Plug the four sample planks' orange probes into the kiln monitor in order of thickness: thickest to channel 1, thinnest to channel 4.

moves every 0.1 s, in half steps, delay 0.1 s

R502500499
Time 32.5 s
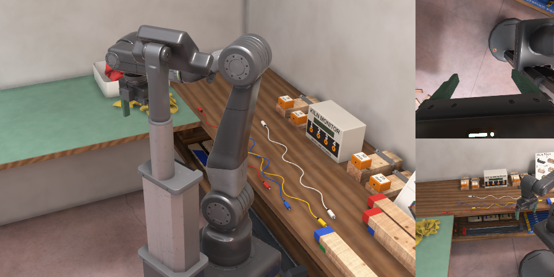C532 R454694580500600500575500433110e527621525

B501504500
B502513500
B504526500
B506538500
B508548500
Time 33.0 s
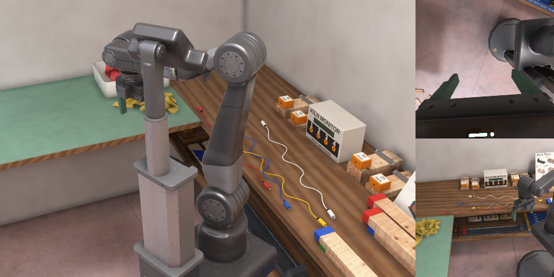C532 R449694585500600500575500433110e524621530

B509555500
B509559500
B509560500
B509559500
B509554501
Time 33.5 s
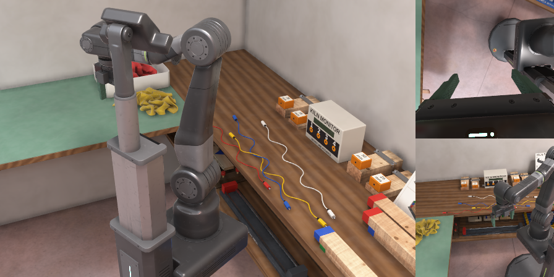C532 R428694610500600500575500433110e504621553

B508547501
B506537500
B504525500
B502512500
hold
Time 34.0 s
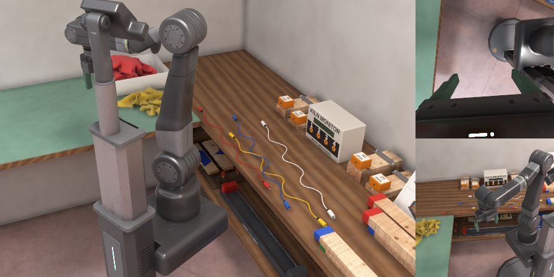C532 R415695627500600500575500433110e489621572

R504498499
hold
hold
hold
hold
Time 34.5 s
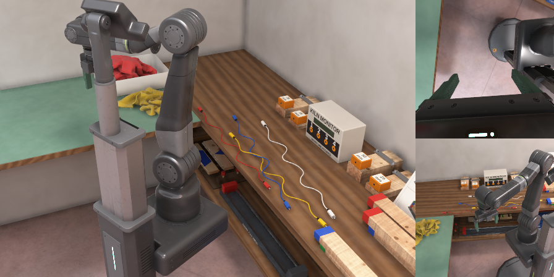C532 R415694627500600500575500433110e489621573

R505500502500500500460
R519508512500498500460
R538520526502496499460
R564534544502492499500
R581544557504490499460
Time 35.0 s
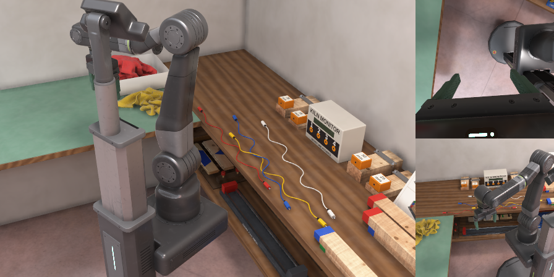C532 R421698631500600500576500435093e489621572

R590548562505488496460
R591550564505486496460
R591550566505484496480
R591550566507482495500
R591550564507482495500
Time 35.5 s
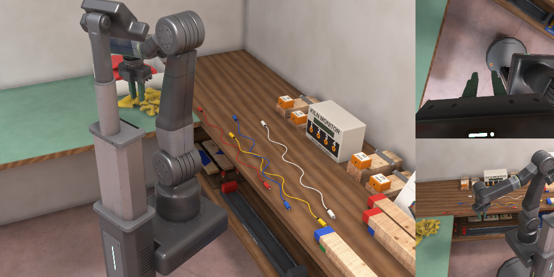C532 R445711648502600504584500446027e487621570

R591550564507482495500
R591550564507480495500
R591552564509480495500
R591550564509480496500
R591550564509478496500
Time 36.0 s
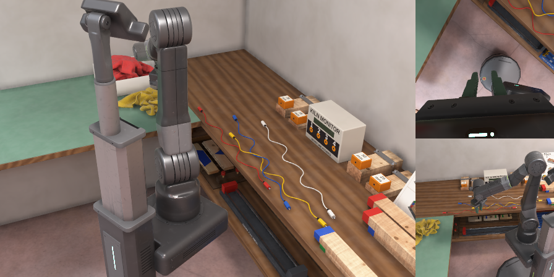C532 R470725666504599511592500462027e480621579

R591550566509478496500
R591550566507478497500
R591550564507478497500
R589550565509478496500
R589550565509478496500
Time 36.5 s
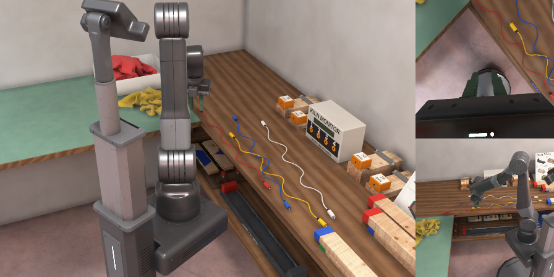C532 R495739683502598518598501482027e479623599

R591550566507478497500
R591548566508480499500
R591548564508480499500
R591548564508480499500
R591548564508480499500
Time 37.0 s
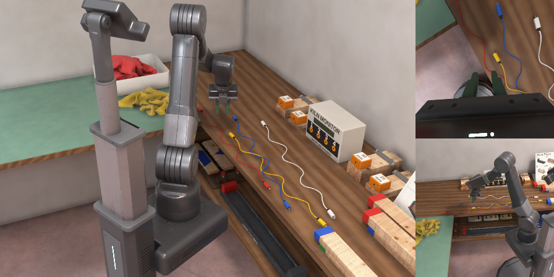C532 R520753701499597525600501502027e489631623

R589546565508482499500
R589546565508484499500
R588546563506484500500
R588544563506486500500
R588544563506488500500
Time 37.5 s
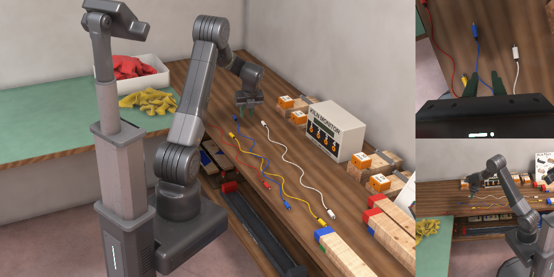C532 R545767719494595530598500519027e506647642

R585544560504488500500
R566534545503492501500
R541522529503496501500
R518508513
R505500502
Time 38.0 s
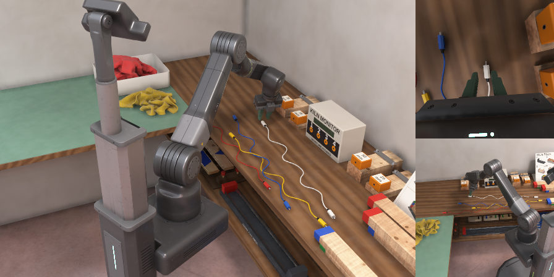C532 R563776731490594532596501527027e520664654

R499498498
hold
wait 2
R499496496
hold
hold
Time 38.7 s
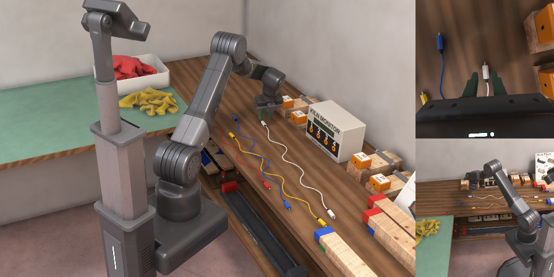C532 R563776731491594533596500526027e521665654

hold
R502516499502498499500
R502532499501496497500
R502536499
R500528500500498500500
R499516498
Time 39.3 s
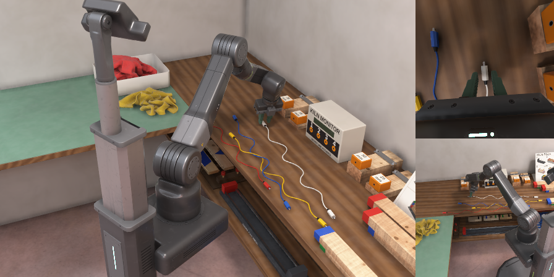C532 R563782732491594533596499528027e522668656

R501504497500500500473
hold
hold
hold
R499496498
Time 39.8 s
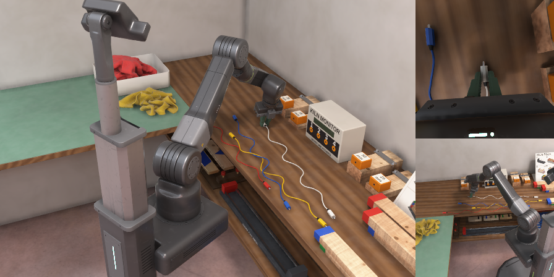C532 R564784732491594532596500529014e522670657

R503482492500502500500
R512466481500508500500
R530458455502522499500
R547458431500536500500
R555466424500546500500
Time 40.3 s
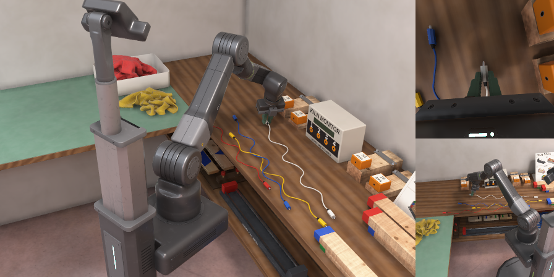C532 R567779727494594534598499521014e522664652

R552478427500552500500
R547484431500554500500
R545486432500554500500
R544490434500554500500
R544494436499554498500
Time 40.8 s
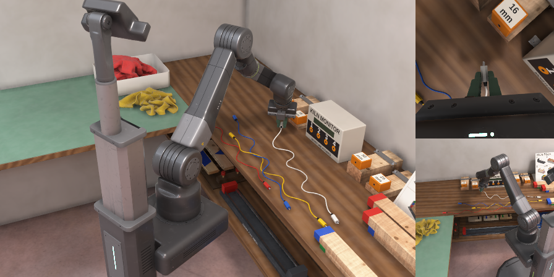C532 R580772707509594533596500472014e524654641

R547494437499554498500
R546496436500554500500
R550498434500554500500
R554498433500554500500
R561502430500550500500
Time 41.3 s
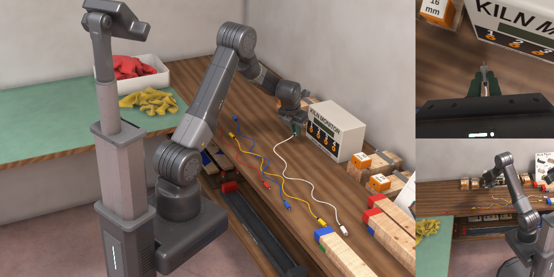C532 R594771689525594524570500428014e527651635

R566506432500544500500
R555508454500530500500
R536508478499516498500
R516504492
R503500497
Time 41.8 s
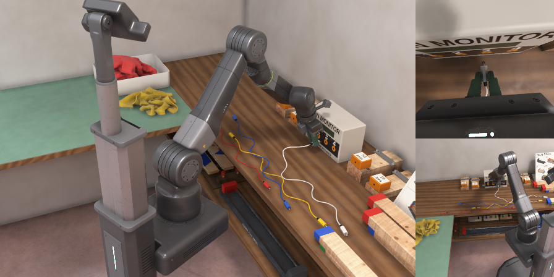C532 R609773675531594514541500409014e534653632

R499498498500500500500
hold
hold
R504500499
R510500498
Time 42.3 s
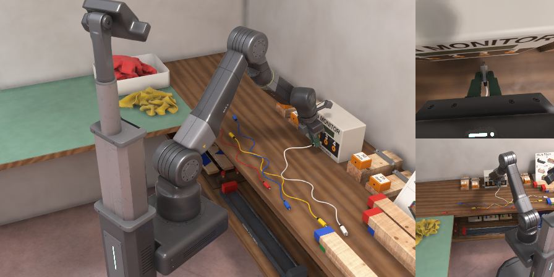C532 R609773675531594514541500409014e535653632

R511500500
R510498503
R510498505
R510498505
R513498506
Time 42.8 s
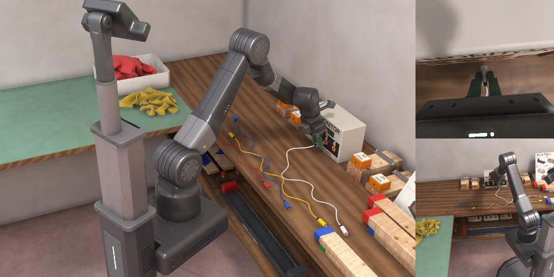C532 R612774675531594514541500409014e536655633

R518498508
R526498512
R526500512
R518500508
R513500506
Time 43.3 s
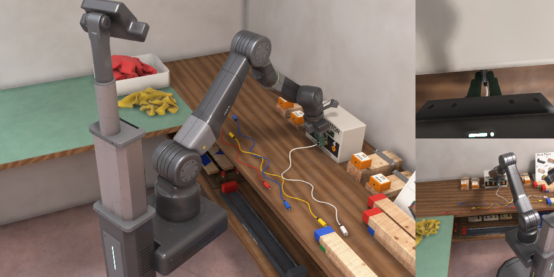C532 R615774676530595513541499409014e538657633

R505500502
R497500499
R497500497
R497498497
hold
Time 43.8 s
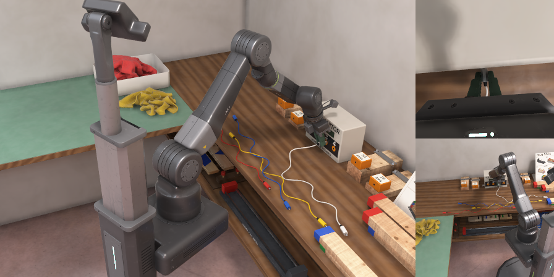C532 R615774676531594514541500409014e538656633

hold
R497498499500500500513
hold
hold
hold
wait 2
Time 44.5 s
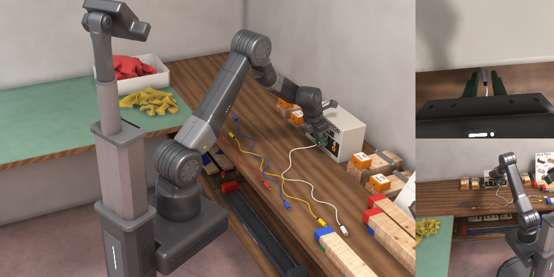C532 R614774676531594514541500409027e538656633

R493490498
R483476500
R458468507500490500500
R423468516500474500500
R404476523500460500500
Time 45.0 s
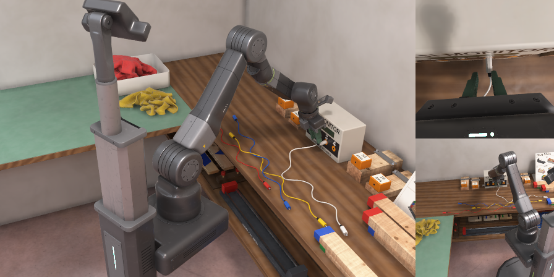C532 R610770677531594515544500410027e534652632

R401490527500454500500
R406500529500450500500
R410504528501448502500
R414506526501446502500
R418508527500446500500
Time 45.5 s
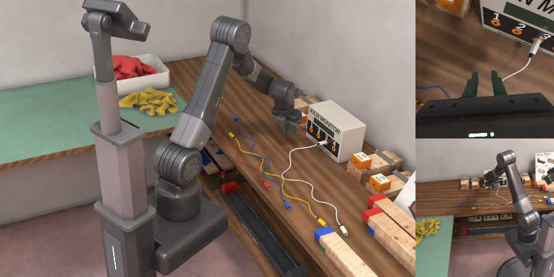C532 R582767686520594528581500442027e521644630

R421508528500446500500
R421510528500444500500
R421512528501444502500
R419512529501446502500
R417512529500446500500
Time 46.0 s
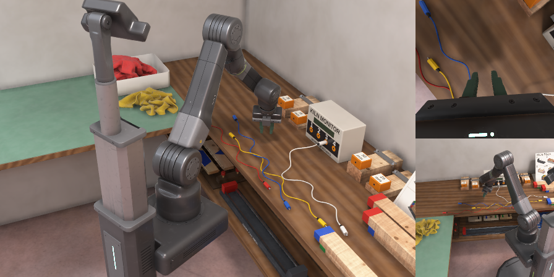C532 R562770693505594534599500485027e515643633

R413514531500446500500
R409514532500450500500
R406514533500454500500
R415512530500462500500
R437510520501476502500
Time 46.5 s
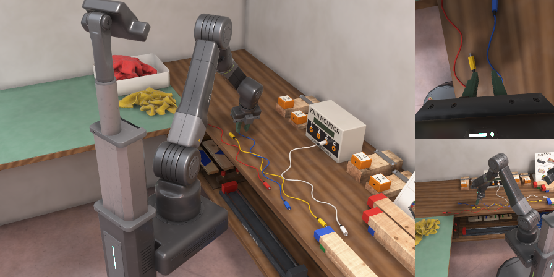C532 R535775704488594532593499537027e508645639

R463506510501488502500
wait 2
R501498497500500500500
hold
R499498498
R499506498
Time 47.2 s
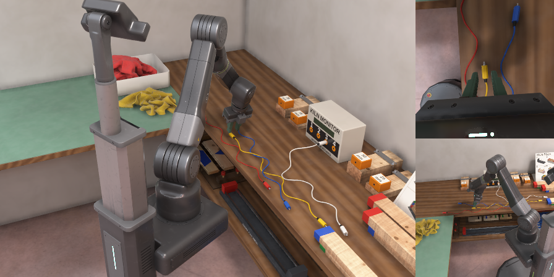C532 R529776706485594530589500545027e505646642

R500524500
R498534501
R498532501
R499522498
hold
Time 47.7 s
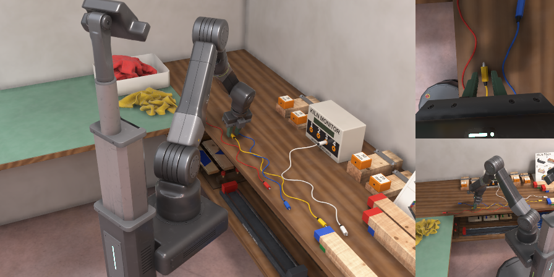C532 R528783707485594530590500545027e506650646

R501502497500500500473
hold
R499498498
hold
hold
